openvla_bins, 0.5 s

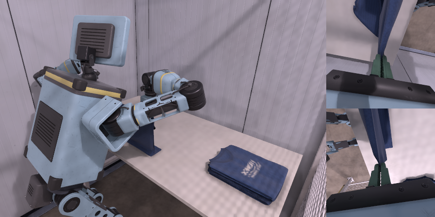R -68 36 1118, -2 92 40, 66 -29 70, 4. L -535 -144 1492, -3 91 42, -67 29 -68, 4. Base. Camera 1560, 2 -91 -41

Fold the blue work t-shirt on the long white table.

123 129 122 129 129 128 14 123 128 122 128 128 128 0 128 128 128
